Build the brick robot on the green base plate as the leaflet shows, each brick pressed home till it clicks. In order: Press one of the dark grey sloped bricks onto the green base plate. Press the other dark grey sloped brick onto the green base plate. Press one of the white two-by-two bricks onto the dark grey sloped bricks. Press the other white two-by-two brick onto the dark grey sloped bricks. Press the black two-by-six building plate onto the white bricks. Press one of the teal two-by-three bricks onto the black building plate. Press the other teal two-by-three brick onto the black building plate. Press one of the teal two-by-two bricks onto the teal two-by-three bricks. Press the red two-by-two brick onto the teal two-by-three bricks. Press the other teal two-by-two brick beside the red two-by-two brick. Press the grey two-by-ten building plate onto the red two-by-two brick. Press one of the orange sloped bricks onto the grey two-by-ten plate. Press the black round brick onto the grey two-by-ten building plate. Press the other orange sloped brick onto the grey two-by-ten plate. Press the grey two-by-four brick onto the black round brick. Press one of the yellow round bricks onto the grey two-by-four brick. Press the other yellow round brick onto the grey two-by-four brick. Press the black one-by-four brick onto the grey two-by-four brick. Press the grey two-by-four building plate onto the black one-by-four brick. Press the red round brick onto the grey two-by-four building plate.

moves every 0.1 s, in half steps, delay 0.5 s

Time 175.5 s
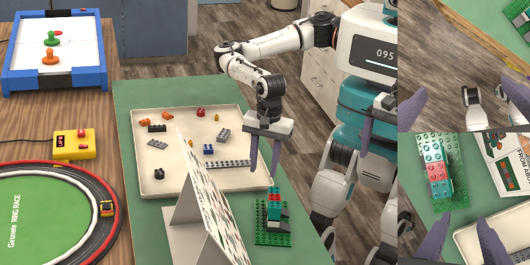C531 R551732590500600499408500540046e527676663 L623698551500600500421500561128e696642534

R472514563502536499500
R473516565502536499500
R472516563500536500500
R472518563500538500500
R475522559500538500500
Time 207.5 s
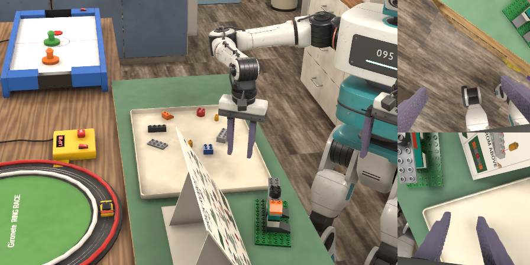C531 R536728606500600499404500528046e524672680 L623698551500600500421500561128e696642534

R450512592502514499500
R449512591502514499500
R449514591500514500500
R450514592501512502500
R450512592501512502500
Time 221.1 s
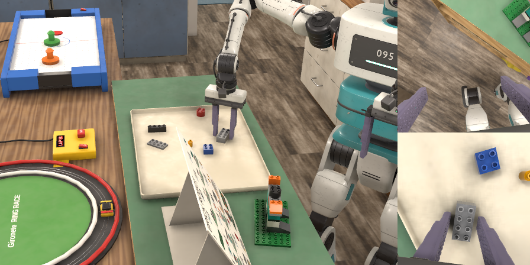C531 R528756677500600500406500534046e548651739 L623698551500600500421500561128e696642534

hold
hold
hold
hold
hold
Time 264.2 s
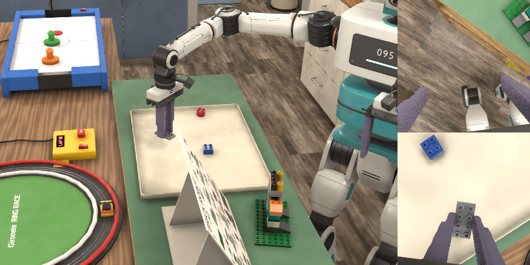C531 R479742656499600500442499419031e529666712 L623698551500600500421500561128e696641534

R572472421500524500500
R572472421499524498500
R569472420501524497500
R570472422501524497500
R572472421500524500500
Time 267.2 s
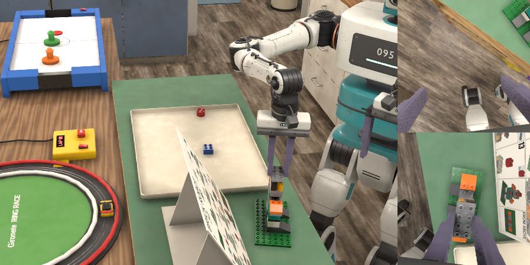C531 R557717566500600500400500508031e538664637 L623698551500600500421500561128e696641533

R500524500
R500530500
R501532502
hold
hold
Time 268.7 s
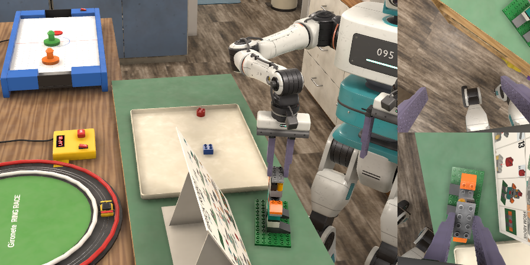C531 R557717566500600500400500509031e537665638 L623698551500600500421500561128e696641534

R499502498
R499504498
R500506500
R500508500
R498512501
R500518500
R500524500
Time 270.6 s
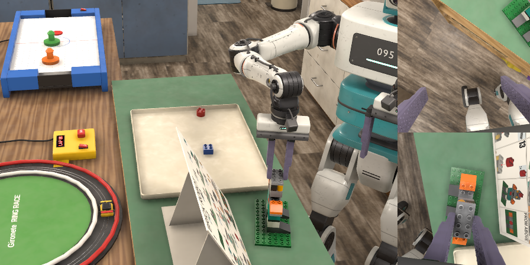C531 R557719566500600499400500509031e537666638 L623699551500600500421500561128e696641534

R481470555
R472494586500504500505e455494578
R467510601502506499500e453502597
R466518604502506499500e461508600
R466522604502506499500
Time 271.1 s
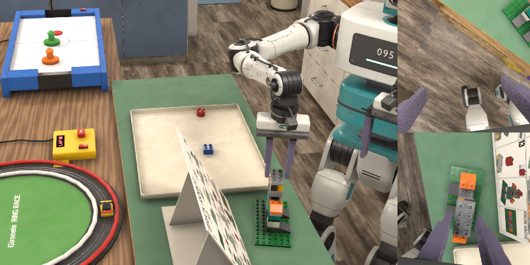C531 R557717567500600499400500509041e537665639 L623698551500600500421500561128e696641534

R468522603502506499500
R469524604
R468524603502504499500
R466524604502506499500
R466522604502506499500
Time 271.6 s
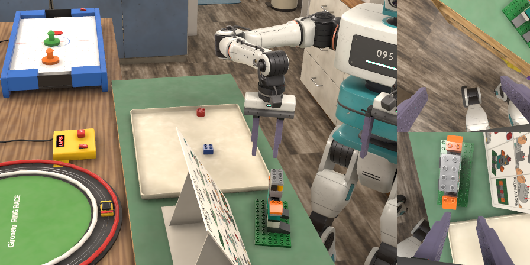C531 R550715589499600499401500513046e527663660 L623698551500600500421500561128e696642534

R465522602503506501500
R467522601503506501500
R468522603502504499500
R468522603502504499500
R467522601502506499500
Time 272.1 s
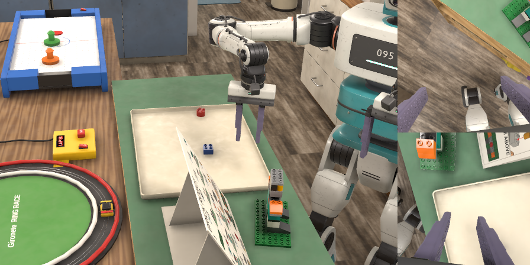C531 R541722617500600498402500518046e524666690 L623698551500600500421500561128e696642534

R467522601502506499500
R467522601501506502500
R465520602501506502500e567472570
R466520604e566480561
R467522601500504500500e564476550
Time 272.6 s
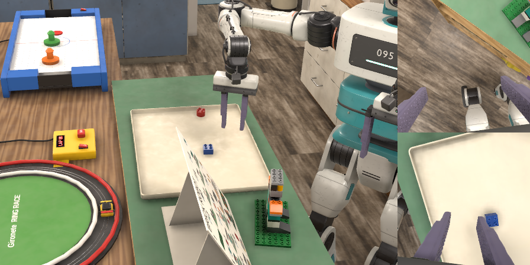C531 R533727643500600499403500522046e533661721 L623698551500600500421500561128e696642534

R467522601500506500500e557476538
R468522603502506499500e551484531
R466520599501506502500e545486525
R467522598501506502500e540488521
R471524589501506502500e529492513
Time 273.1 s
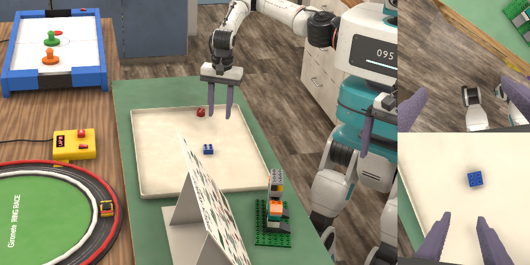C531 R523733674500600500404500528046e552654742 L623698551500600500421500561128e696641534

R476524577501506502500e519500509
R480526561e510504506
R485530546500504500500e500502500
R492530526502504499500
R496526509503504501500
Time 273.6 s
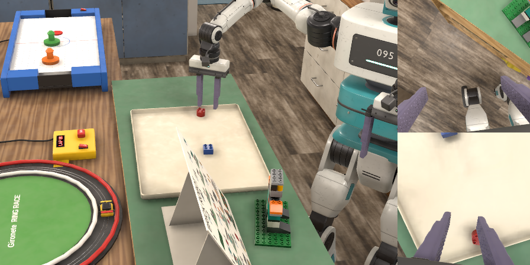C531 R514739699500600499405500532046e566649751 L623698551500600500421500561128e696642534

R498514501
hold
hold
R500500500
R500502500
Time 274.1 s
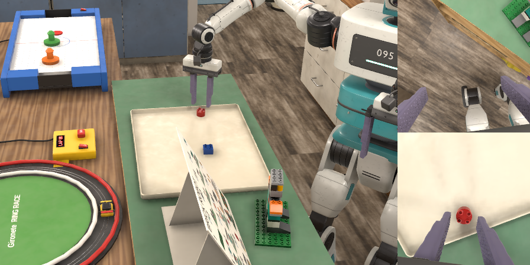C531 R509747716500600499407500537046e568649752 L623698551500600500421500561128e696642534

R500516500
R500528500
R500528500
R500520500
R501512502
R500506500
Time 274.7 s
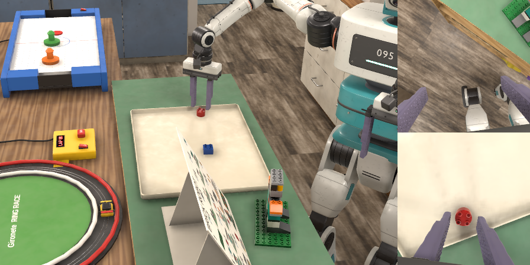C531 R509749716500600500407500538046e567649751 L623698551500600500421500561128e696642534

hold
hold
R500500500500500500460
R500500500500500500460
R500500500500500500460
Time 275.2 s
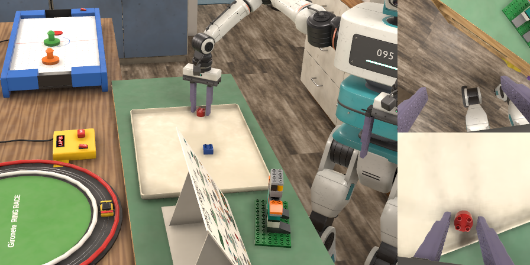C531 R509755717500600500407500538046e564650750 L623698551500600500421500561128e696642534

hold
hold
R500500500499500498469
hold
R500500500
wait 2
R500474500
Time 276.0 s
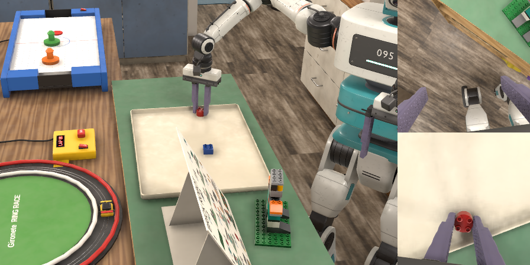C531 R509756716499600500407499538030e564650750 L623698551500600500421500561128e696642534

R501446495
R510438471500498500500
R521442441500496500500e506498503
R527454419500494500500e495504499
R529464408500494500500
R532472405501496497500
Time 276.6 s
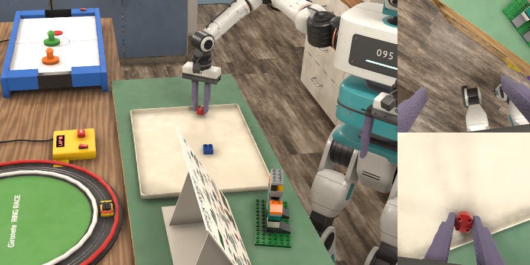C531 R509753716500600500407500538030e565650751 L623698551500600500421500561128e696642534

R533476402499496498500
R533478402499494498500
R533478402499494498500
R533478402499494498500
R533476402500494500500
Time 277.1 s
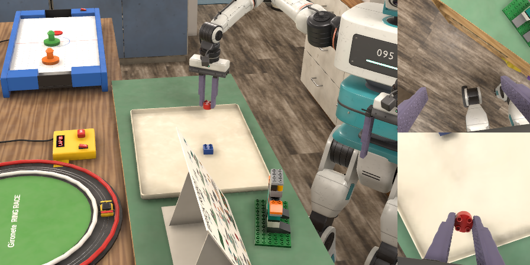C531 R515738697499600500406499534030e565648750 L623698551500600500421500561128e696642534

R531476403500496500500
R531476403497496499500
R533478402497494499500
R533478402500494500500
R531476403500494500500e445526400
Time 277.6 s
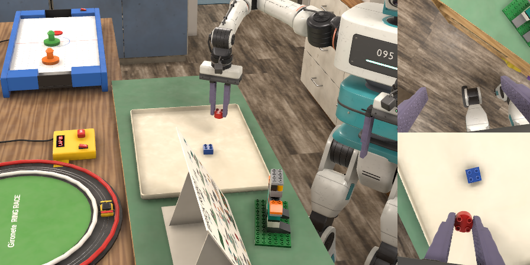C531 R524732670500600501404500529030e551653741 L623698551500600500421500561128e696642534

R533476402e455518396
R533476402500496500500e462512392
R533478402500494500500
R531476403499494498500
R531476403497494499500
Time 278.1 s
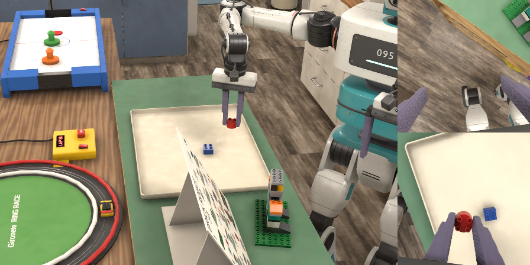C531 R532725643500600500403499524030e533662721 L623698551500600500421500561128e696642534

R533476402498494501500
R533478402498496501500
R533478402498496501500
R531478403498494501500e521474402
R529476404498494501500e524460411
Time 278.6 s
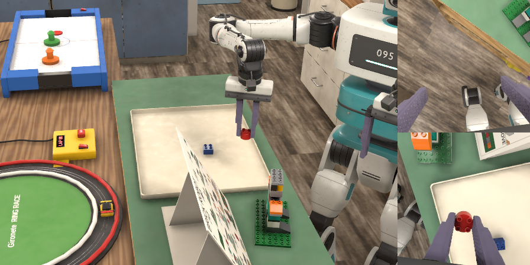C531 R541718616500600501402500520030e524665690 L623698551500600500421500561128e696642534

R528478407497494499500e532468416
R528484414497496499500e536482423 Le503498501
R525490425498496501500
R520500439498494501500
R514508452497494499500
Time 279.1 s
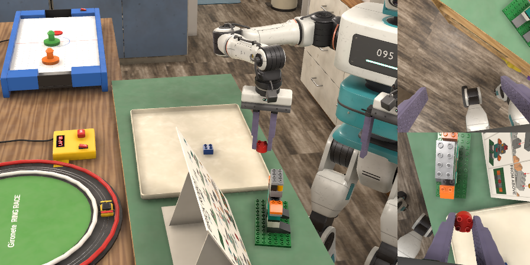C531 R550712589500600501401500515030e526663661 L623698551500600500421500561128e696642534

R507518473497496499500
R503522489498498501500
R501516497
hold
hold
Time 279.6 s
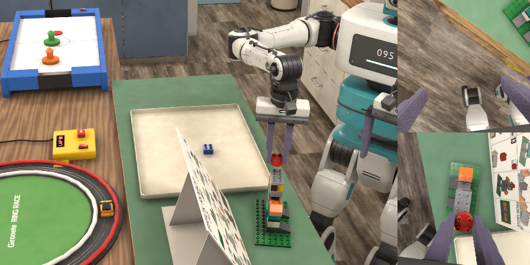C531 R557710569500600501400500510030e536657640 L623698551500600500421500561128e696641534

hold
R498506501
R498512501
R498512501
R500506500
R500504500
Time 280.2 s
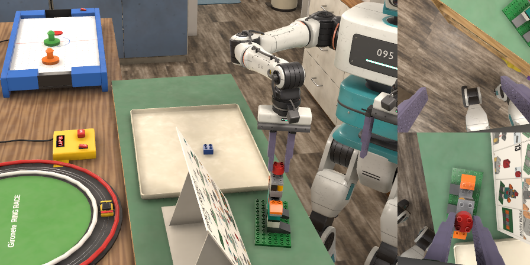C531 R557713566500600500400500509030e538659637 L623698551500600500421500561128e696641534

R500506500
R500510500
R500512500
R500516500
R500520500
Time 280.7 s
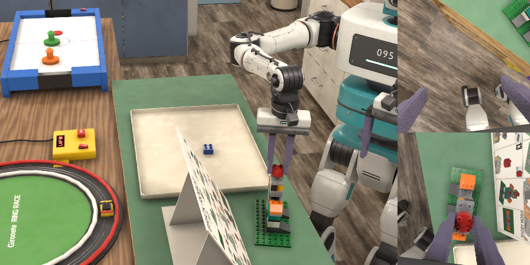C531 R557715566500600500400500509030e537660638 L623698551500600500421500561128e696641534

R500518500
hold
hold
R500508500
R500502500500500500511
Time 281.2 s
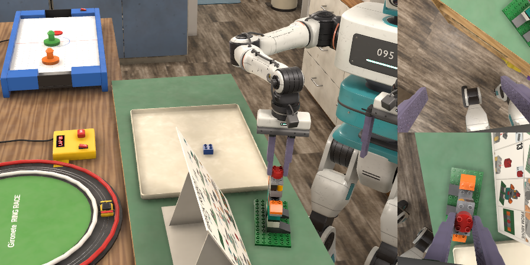C531 R557716566499600500400500509030e537661638 L623698551500600500421500561128e696641534

R501500502
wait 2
R500496500
R499478498
R499458503500500500540
R499444522500500500540
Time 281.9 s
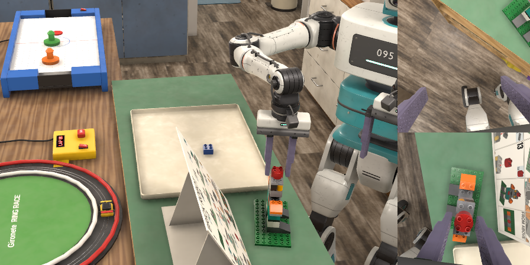C531 R557717566500600500400500508041e537661638 L623699551500600500421500561128e696641534

R492442542500500500540e480466533
R487454561502500499540e470460555
R485470574502500499526e468468563
R487482577
R486488575e472488570
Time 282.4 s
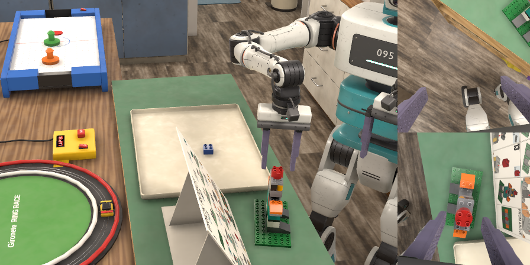C531 R557711567500600500400500508073e537659638 L623698551500600500421500561128e696641534

R487490580e476478577
R485492585
R485494585
R486496578
R488498570
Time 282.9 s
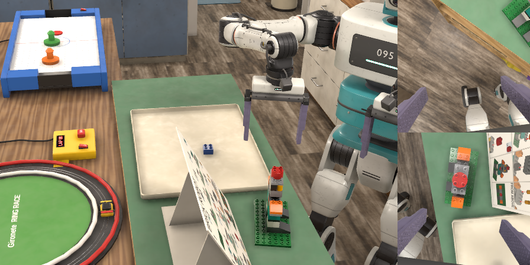C531 R554701585500600499400500509128e530651652 L623698551500600500421500561128e696641534

R490500557
R493500532
R497500511
hold
hold
